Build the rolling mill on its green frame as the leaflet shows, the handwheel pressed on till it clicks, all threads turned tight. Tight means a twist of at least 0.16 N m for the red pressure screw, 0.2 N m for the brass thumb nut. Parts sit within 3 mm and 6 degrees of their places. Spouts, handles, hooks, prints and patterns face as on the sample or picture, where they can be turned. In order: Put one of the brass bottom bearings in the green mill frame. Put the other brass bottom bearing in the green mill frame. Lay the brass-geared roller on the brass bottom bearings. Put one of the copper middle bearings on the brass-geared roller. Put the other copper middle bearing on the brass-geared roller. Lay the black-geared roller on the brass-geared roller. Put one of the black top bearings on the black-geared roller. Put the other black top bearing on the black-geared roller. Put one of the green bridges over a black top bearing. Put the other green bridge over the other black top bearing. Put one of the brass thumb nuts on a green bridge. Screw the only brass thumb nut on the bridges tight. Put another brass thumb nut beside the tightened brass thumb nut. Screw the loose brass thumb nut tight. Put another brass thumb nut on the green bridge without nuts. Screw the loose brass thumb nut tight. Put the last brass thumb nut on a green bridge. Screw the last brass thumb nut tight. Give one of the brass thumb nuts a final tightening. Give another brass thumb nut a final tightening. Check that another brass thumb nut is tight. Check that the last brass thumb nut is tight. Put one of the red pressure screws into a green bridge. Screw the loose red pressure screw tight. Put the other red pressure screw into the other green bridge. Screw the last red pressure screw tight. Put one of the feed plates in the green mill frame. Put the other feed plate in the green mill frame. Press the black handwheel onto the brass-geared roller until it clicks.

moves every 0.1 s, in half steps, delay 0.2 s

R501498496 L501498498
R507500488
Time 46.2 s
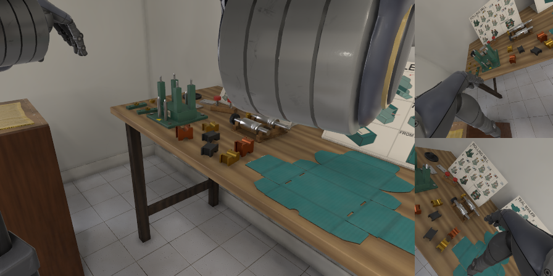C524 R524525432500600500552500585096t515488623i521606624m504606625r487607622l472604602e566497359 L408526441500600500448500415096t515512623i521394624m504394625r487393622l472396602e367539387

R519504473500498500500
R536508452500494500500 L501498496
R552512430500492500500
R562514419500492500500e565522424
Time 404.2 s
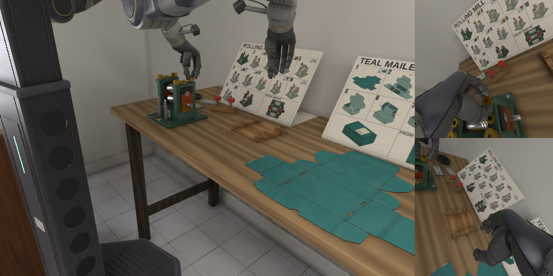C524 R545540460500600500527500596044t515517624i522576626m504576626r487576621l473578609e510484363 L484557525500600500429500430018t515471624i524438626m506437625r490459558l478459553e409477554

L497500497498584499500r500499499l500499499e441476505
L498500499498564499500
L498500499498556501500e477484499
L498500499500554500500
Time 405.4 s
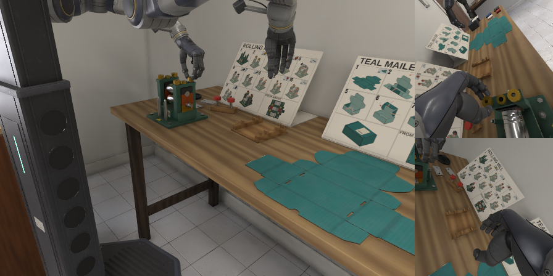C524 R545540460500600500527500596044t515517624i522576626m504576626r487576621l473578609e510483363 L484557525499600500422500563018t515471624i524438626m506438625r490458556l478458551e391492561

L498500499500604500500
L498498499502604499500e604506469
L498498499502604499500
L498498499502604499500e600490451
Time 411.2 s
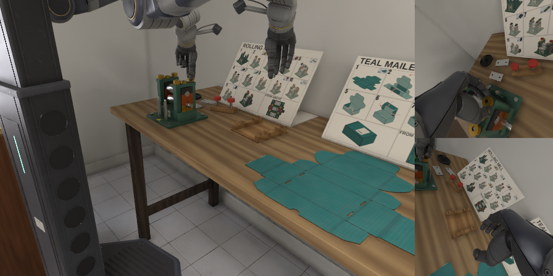C524 R545540460500600500527500596044t515517624i522576626m504576626r487576621l473578609e510483363 L484557525500600500509500400018t515470624i524437625m506437625r490459563l479461557e429482544

L498498501500514500500l501499498
L498498501500526500500i498508498r500500497l500500498
L498498501500548500500l500500498
L498498501500578500500r500499497l500500498e444476529
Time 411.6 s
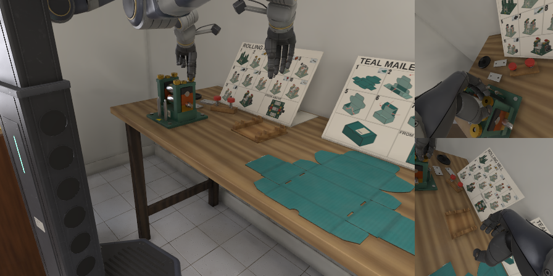C524 R545540460500600500527500596044t515517624i522576626m504576626r487576621l473578609e510483363 L484557525500600500498500400018t515470624i524437625m506437625r490459560l479460554e428480545

L498500501499598498500
L498500499499602498500i499507498l500499498e409480539
L498498499500602500500r499499498e409482531
L498500499500604500500e407486525
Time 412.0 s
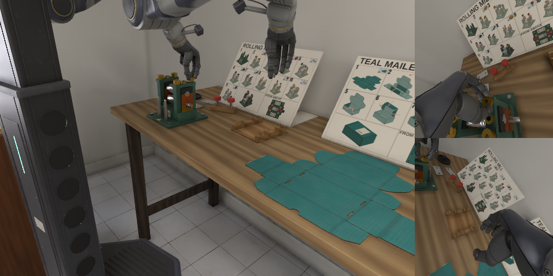C524 R545540460500600500527500596044t515517624i522576626m504576626r487576621l473578609e510483363 L484557525500600500436500423018t515471624i523438626m506438625r490459557l479460552e412475553

L498500499500592500500
L496500499499572498500e451482504
L498500499498556499500e474472495
L498500499498552501500
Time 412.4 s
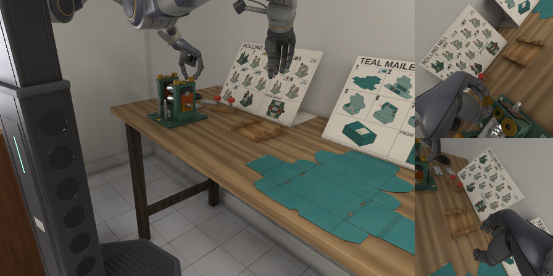C524 R545540460500600500527500596044t515517624i522576626m504576626r487576621l473578609e510484363 L484557525500600500402500480018t516470624i524437626m506438625r490458556l478459551e397472556

L498498499500550500500e485504505
L498500499499550498500
L498500499499550498500e476566524
L498498499500550500500
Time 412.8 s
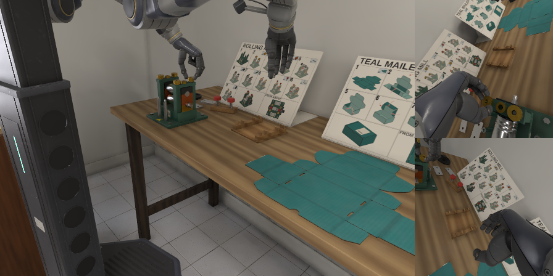C524 R545540460500600500527500596044t515517624i522576626m504576626r487576621l473578609e510483363 L484557525500600500402500518018t516470624i524438626m506438625r490458556l478459551e393473557

L498498499500556500500
L498500499500568500500e503584512
L498500499500576500500
L498498499502588499500e549558496
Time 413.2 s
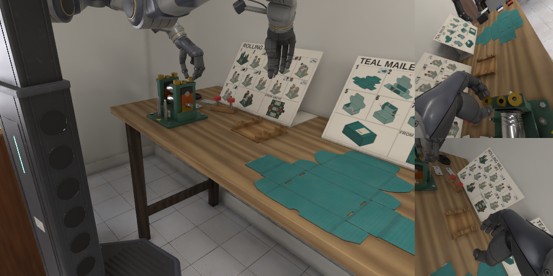C524 R545540460500600500527500596044t515517624i522576626m504576626r487576621l473578609e510484363 L484557525500600500418500557018t516470624i524437626m506437625r490458556l478459551e391490561

L498500499501598498500
L498500499499604498500e587526478
L498500499500604500500
L498500499502604499500e605496460
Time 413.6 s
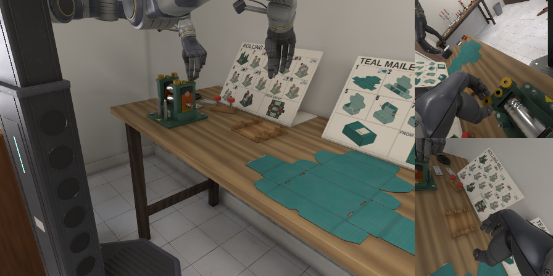C524 R545540460500600500527500596044t515517624i522576626m504576626r487576621l473578609e510483363 L484557525500600499475501597018t516470624i524437626m506438625r490458556l478459551e405501558

L498498499502604499500
L498498499502592501500e588490451
L498498499502574501500
L496498499502546499500
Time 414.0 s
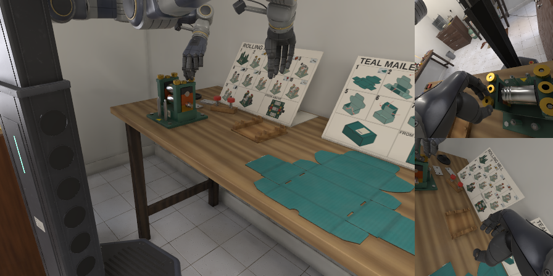C524 R545540460500600500527500596044t515517624i522576626m504576626r487576621l473578609e509483363 L484557525500600499548501588018t517471624i524437626m506438625r490458556l478459551e425500549

L496498499502520499500
Lt498486496m500504499r500499500l500499500
hold
hold
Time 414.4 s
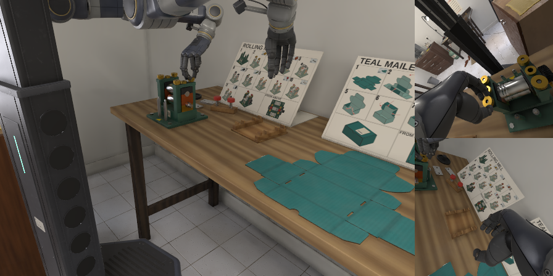C524 R545540460500600500527500596044t515517624i522576626m504576626r487576621l473578609e509483363 L484557525500600499565501576018t517471624i524437626m506438625r490458556l478459551e430499546

hold
Le499512498
Le499522498
L498498499502498499500t499492498i499504499m500503499
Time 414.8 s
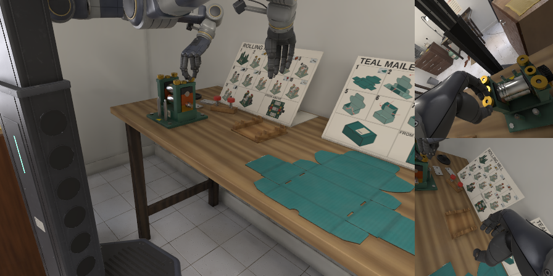C524 R545540460500600500527500596044t515517624i522576626m504576626r487576621l473578609e509483363 L484557525500600499565501576018t516471624i524438626m506438625r490457556l478458551e430500546

L498496499502494499500t500499500i500501500m500501500
L498492499502486499500t500501500i500498500m500498500
L498492501502476499500t500502500i500497500m500497500
L496494501502456499500t500504500i500495500m500495500e465502523
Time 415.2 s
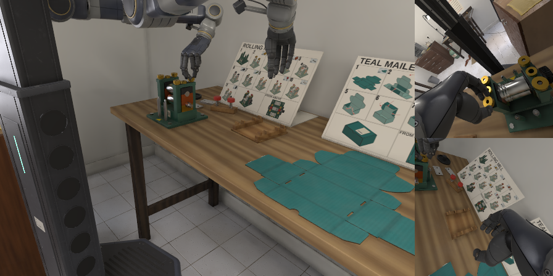C524 R545540460500600500527500596044t515517624i522576626m504576626r487576621l473578609e510483363 L484556524500600499561501579018t516471624i524437626m506438625r490457556l478458551e429502546

L496496501502426499500t500505500i500493500m500493500r500502502l500501501
L497498503502402499500t500503500i500495500r500501504l501502505e411518545
L496500501499394498500r500503505l500501503
L496498499499394498500r500501506l501501505
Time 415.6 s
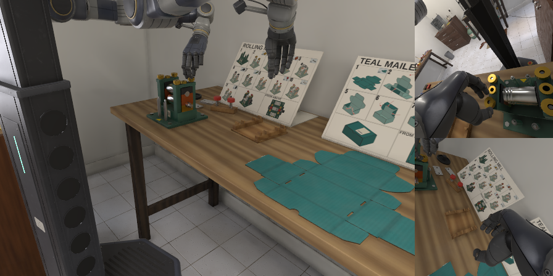C524 R545540460500600500527500596044t515517624i522576626m504576626r487576621l473578609e510483363 L484556525500600501514499599030t515476624i524430626m506431625r490459558l478459553e416504554

L498498499499394498500l501501504e402504527
L498498499499396498500r500499503
L498498499499402498500r500500502e427472513
L498498499499410498500i500501500r500500502l500500501
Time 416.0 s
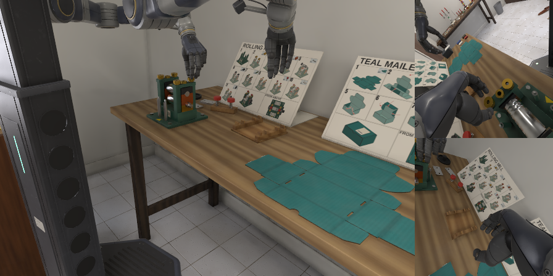C524 R545540460500600500527500596044t515517624i522576626m504576626r487576621l473578609e509484363 L484556525500600501439499579031t515476624i524430626m506430625r490460564l479461558e395505560

L498500499498420499500
L498500499498430501500l500500501e490438501
L498498499500434500500e505420496
L498498499500434500500
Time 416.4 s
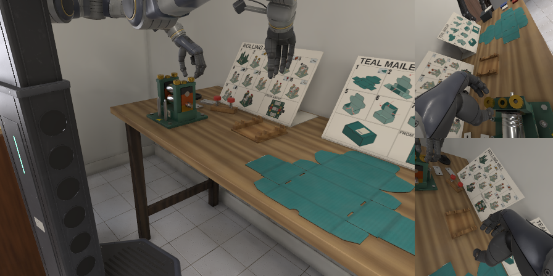C524 R545540460500600500527500596044t515517624i522576626m504576626r487576621l473578609e510483363 L484556525500600500405500530031t515476624i524431626m506430625r490460566l478461559e387494561

L498500499498434501500
L498498501500434500500
L498498501500426500500e550496493
L500498500499412498500
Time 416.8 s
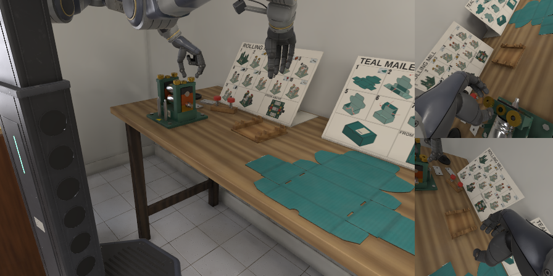C524 R545540460500600500527500596044t515517624i522576626m504576626r487576621l473578609e510484363 L484556525499600500402499482031t515476624i524431626m506430625r490460566l478461560e392485560

L500498500499400498500e592504479
L499500498500394500500
L498498499500394500500e605512460
L498500499501392502500
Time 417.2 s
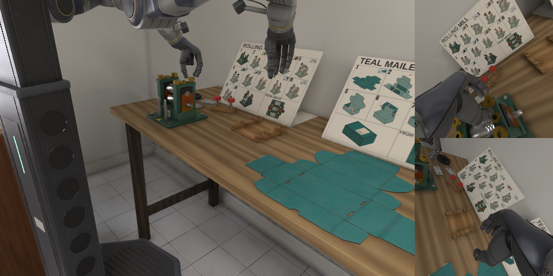C524 R545540460500600500527500596044t515517624i522576626m504576626r487576621l473578609e510484363 L484555525501600499438500421031t515476624i524431626m506430625r490460566l478461560e410487556

L496502499501402502500e584508454
L495510497501430502500e558488462
L496510499501460502500e532484476
L496506499500482500500e514494490
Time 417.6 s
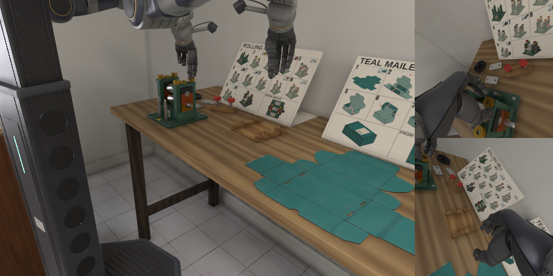C524 R545540460500600500527500596044t515517624i522576626m504576626r487576621l473578609e510483363 L484556525501600500497500400031t515476624i524431626m506430625r490460566l478461560e425489549

hold
hold
hold
Lt500495500i500506500m500505500
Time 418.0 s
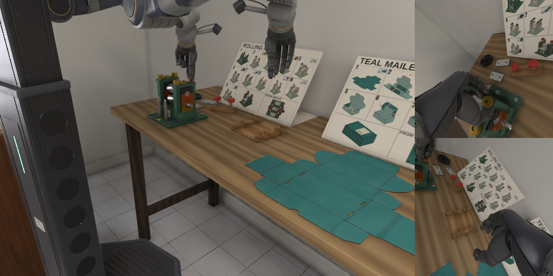C524 R545540460500600500527500596044t515517624i522576626m504576626r487576621l473578609e510483363 L484557525501600500510500400031t515476624i524431626m506430625r490460566l478461560e429487546

hold
Lt499495500i500506500m500505500
Lt499496500i500502500m500505500
Lt500501500m500505500
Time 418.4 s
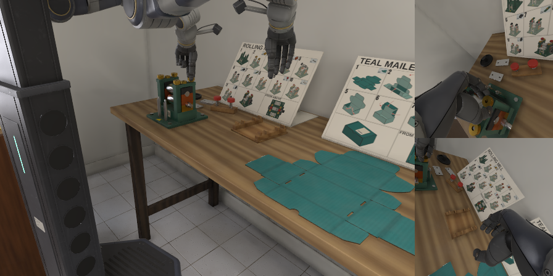C524 R545540460500600500527500596044t515517624i522576626m504576626r487576621l473578609e510483363 L484557525500600500509500400021t515472625i524436626m506435625r490460566l478461560e429487546

Lt500496499i499505499m500501499
Lt501490497i499507498m500503498r500500497l501500498
Lt501489497
L498500499500502500500t501489497i499507498m500505498r500500497l501500497
L498500499500506500500r500500497
L496500499500512500500i499508498r500500497l501500498
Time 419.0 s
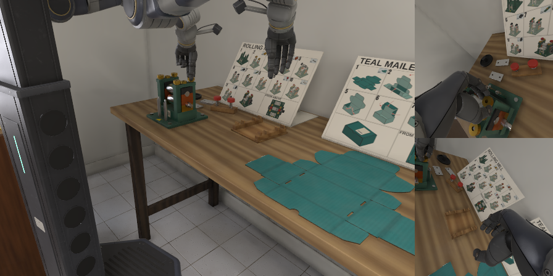C524 R545540460500600500527500596044t515517624i522576626m504576626r487576621l473578609e510483363 L484557525500600500509500400019t516470624i524437626m506436625r490460563l479461557e429487546

L496500501500524500500r500500497l500500498
L498500501500544500500t500489497m500505498r500500497l500500498
L498500501500572500500t500488497m500505498l500500498e450480527
L496500501500594500500r500499497l500499498e423472537
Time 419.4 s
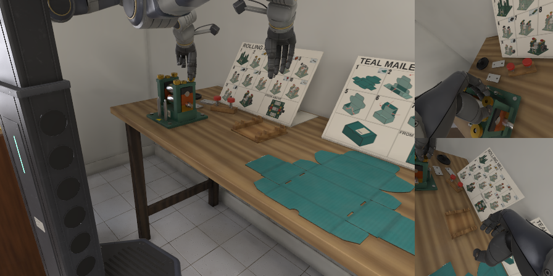C524 R545540460500600500527500596044t515517624i522576626m504576626r487576621l473578609e510483363 L484557525500600500489500401018t516470624i524438626m506436625r490460560l479460554e425485548

L496500501500602500500t500486496i499508497m500506498l500499498
L496500499500604500500e402486535
L498500499498604501500r500499499l500499499e404484527
L498500499498596499500l500499499
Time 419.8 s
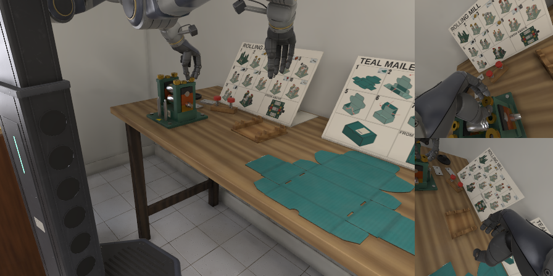C524 R545540460500600500527500596044t515517624i522576626m504576626r487576621l473578609e510483363 L484557525499600500424500434018t516470624i525438625m506437625r490459557l478459552e407481556

L496500499499578498500e445476504
L496500501499564498500r499499499
L498500501498558501500
L498500501498556499500
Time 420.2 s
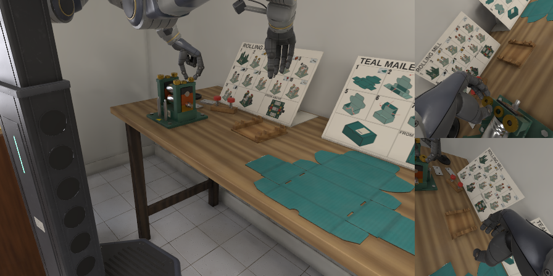C524 R545540460500600500527500596044t515517624i522576626m504576626r487576621l473578609e510484363 L484557525499600500400499491018t515470624i525438625m506436625r490458556l478458551e394476558

L498500501499556498500e481536512
L498500501501556498500e489550512
L498500501500558500500
L498500501500566500500
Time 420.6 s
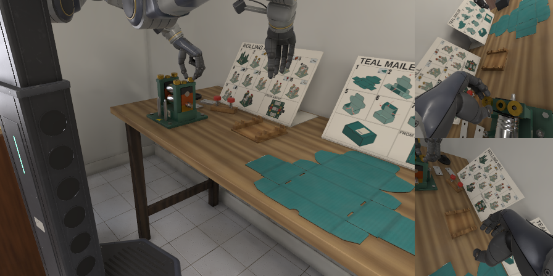C524 R545540460500600500527500596044t515517624i522576626m504576626r487576621l473578609e510483363 L484557525500600500405500532017t515470624i525438625m506436625r490458556l478458551e390483560

L500500500499576498500e525578505
L499500498499586498500
L498500499502596499500e567544488
L499502498502602499500e588524480
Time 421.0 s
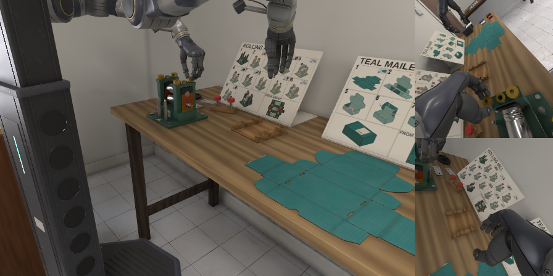C524 R545540460500600500527500596044t515517624i522576626m504576626r487576621l473578609e510483363 L484557525500600499436500577017t516470624i525438625m506437625r490458556l478458551e394499561

L499502498500604500500
L499500498500604500500e606498462
L498500499502606499500
L498500499502598501500e592486450
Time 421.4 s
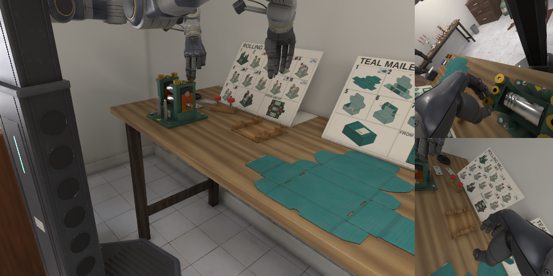C524 R545540460500600500527500596044t515517624i522576626m504576626r487576621l473578609e510483363 L484557525500600499508501600017t516470624i525439625m506437625r490458556l478458551e414502555

L499500498502580501500
L498500499502556501500
L498502499502528499500t500494499i498504499m500501500r500499501
Lr500500502l501501502
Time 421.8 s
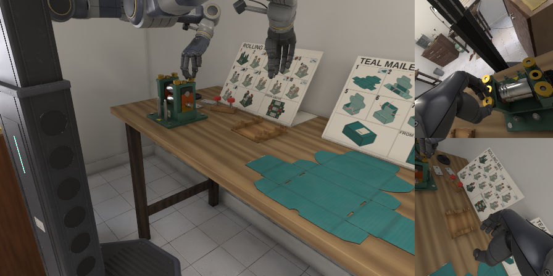C524 R545540460500600500527500596044t515517624i522576626m504576626r487576621l473578609e510483363 L484557525500600499562501578010t516465623i524441624m506439624r490458556l478458551e429500546

Lm500501500
Lt500496499i500503499
L498504501502498501500t500497499i500502499m500501499r500500501
L498500501502494501500t500502500i500497500m500497500r500500502l500500502
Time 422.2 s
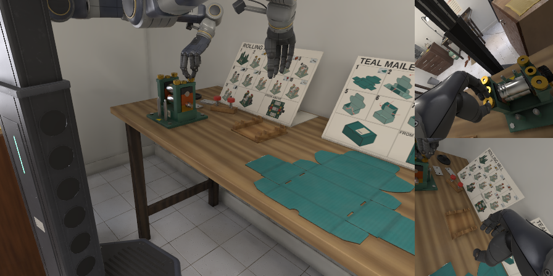C524 R545540460500600500527500596044t515517624i522576626m504576626r487576621l473578609e510483363 L484556525500600499565501576010t515465623i523441624m506439624r490458558l479459553e430500546

L498498501502486499500t500508501i500491501m500493501r500502506l501501505
L498494501502474499500t500511501i500489501m500491501r500501504l500501505e483492513
L496494501502452499500t500511502i500492501r500499503l500500503
L496496501502422499500r500500502l500500502
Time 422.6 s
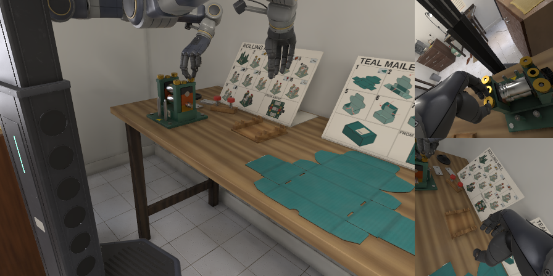C524 R545540460500600500527500596044t515517624i522576626m504576626r487576621l473578609e510484363 L484556525500600499557501582023t515471624i524434625m507433625r490459563l479460557e428499547

L496498501502402499500t500502500e409510546
L496498499500396500500
L498498499499394498500r500501501e400496536
L498502499499392498500
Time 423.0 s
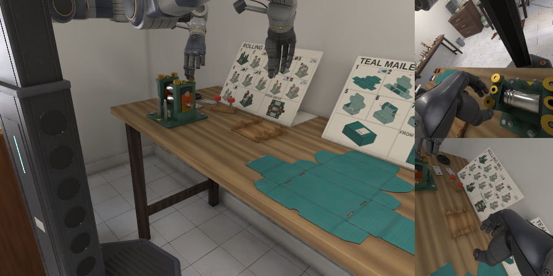C524 R545540460500600500527500596044t515517624i522576626m504576626r487576621l473578609e510483363 L484555525500600500493500600031t515477624i523430625m507430625r490459565l478460559e410501557

L498498499499396498500e411470518
L498496499499404498500
L496500499500412500500e460416499
L498500499500426500500
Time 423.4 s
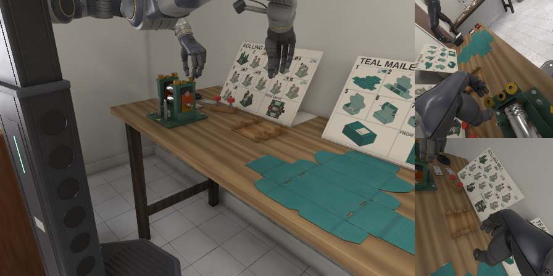C524 R545540460500600500527500596044t515517624i522576626m504576626r487576621l473578609e509483363 L484556525500600500425500566031t515477624i523430625m506430625r490460566l478460559e392494561

L498498501499440498500e505406482
L499500498499448498500e518414476
L498498499500448500500e522436477
L498498499500448500500e517472489
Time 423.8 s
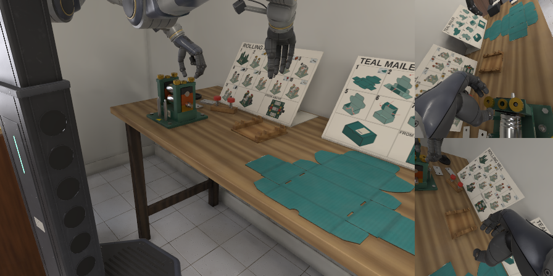C524 R545540460500600500527500596044t515517624i522576626m504576626r487576621l473578609e510483363 L484556525500600500403500523031t515477624i523430625m507430625r490460566l478460559e392474557

L498498499500448500500e513510502
L498498501499446498500e513532509
L498500501499442498500
L500500500500428500500
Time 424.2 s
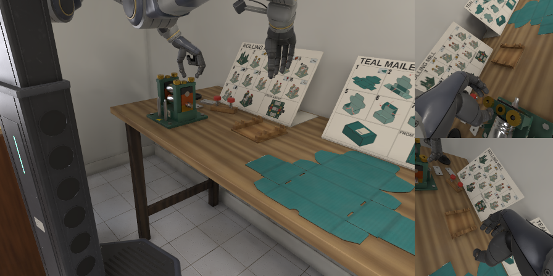C524 R545540460500600500527500596044t515517624i522576626m504576626r487576621l473578609e510483363 L484556525499600500401499489031t515477624i523430625m507430625r490460566l478460559e394471556

L499498498500410500500e575510486
L499498498500398500500e595508474
L500498500500394500500e602510464
L498500501500392500500
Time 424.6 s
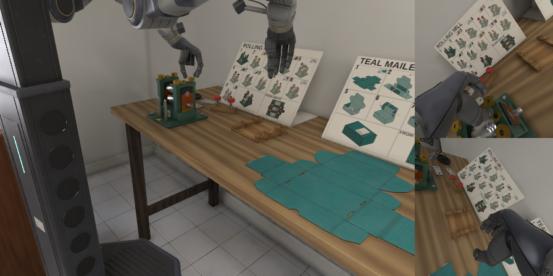C524 R545540460500600500527500596044t515517624i522576626m504576626r487576621l473578609e510483363 L484556525500600499430500428031t515477624i523430625m506430625r490460566l478460559e409476554

L496500499501394502500e589526457
L495504497501416502500
L495510497501446502500
L496510499500472500500
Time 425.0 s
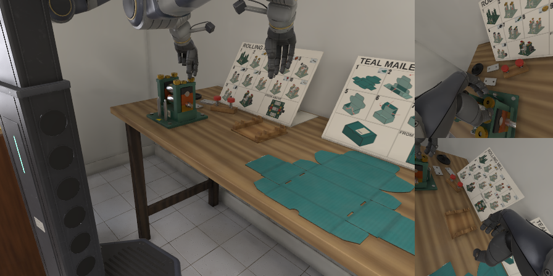C524 R545540460500600500527500596044t515517624i522576626m504576626r487576621l473578609e510483363 L484556525501600500497500400031t515477624i523430625m506430625r490460566l478460559e427481546

L496504499500490500500
hold
hold
L498500501t500498500i500503500m500502500
